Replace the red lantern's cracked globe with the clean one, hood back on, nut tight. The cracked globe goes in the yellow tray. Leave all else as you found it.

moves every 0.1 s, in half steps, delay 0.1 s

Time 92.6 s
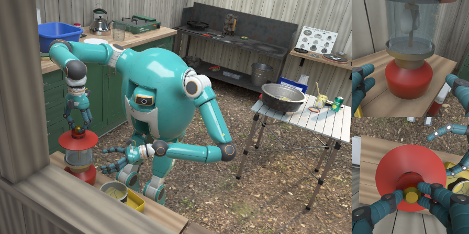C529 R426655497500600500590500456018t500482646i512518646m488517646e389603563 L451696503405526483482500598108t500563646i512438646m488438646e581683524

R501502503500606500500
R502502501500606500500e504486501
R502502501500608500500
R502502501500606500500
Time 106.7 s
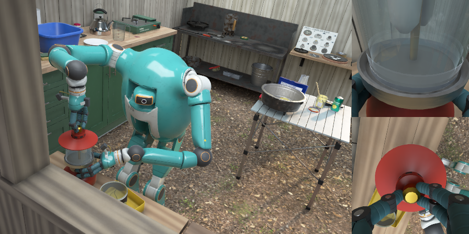C529 R426655498500600500534500594017t500482645i512516646m488516646e388608562 L426703498405526483482501598076t500547646i512458647m488449647e555693523

R501498503502610501500
R501498503502610501500e502490501
R503500503500608500500
R502498505499608502500
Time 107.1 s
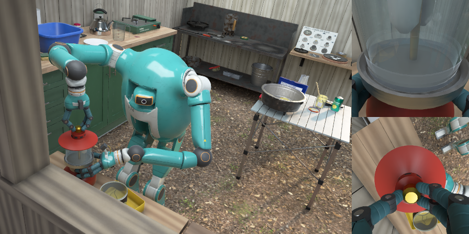C529 R426655498500600500591500541017t500482645i512516646m488516646e388606562 L426703498405526482482501598076t500547646i512458647m488449647e555694523

R503498503500608500500e501488503
R503500503502608501500
R504498501500608500500
R506498502500610500500e504484501
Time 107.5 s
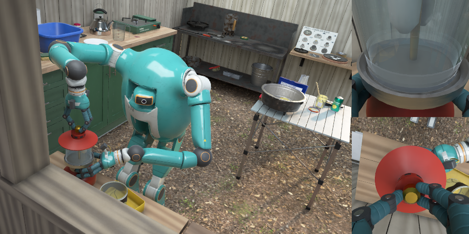C529 R426655498500600500593500463017t500482645i512516646m488516646e389604563 L426703498405526483482501598076t500547646i512458647m488449647e555693523

R506498502500608500500
R504498500500608500500
R504500500500608500500e504486500
R505498498500610500500
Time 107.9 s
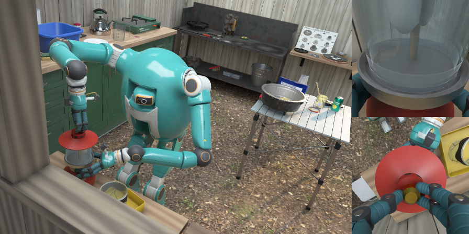C529 R426655498500600500548500412017t500482645i512516646m488516646e389602563 L426703498405526483482501598076t500547646i512458647m488449647e555693523

R505498498500610500500
R503500497499608502500
R503500497499606502500e508482501
R503498497500608500500
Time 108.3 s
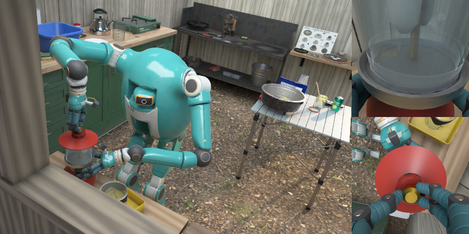C529 R426655498500600500471500404016t500482645i512516646m488516646e389600564 L426703498405526483482501598076t500547646i512458647m488449647e555694523

R501498496500610500500
R501498496500610500500e508482501
R501498496500608500500
R500498496500608500500
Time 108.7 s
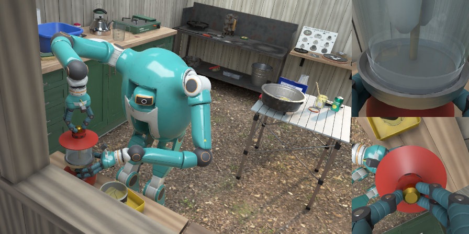C529 R427655498500600500407500464016t500482645i512516646m488516646e391596564 L426703498405526483482501598076t500547646i512458647m488449647e555694523

R500498496499608502500e507484503
R500498496499610502500
R499498497500608500500e510480502
R497498497500602500500
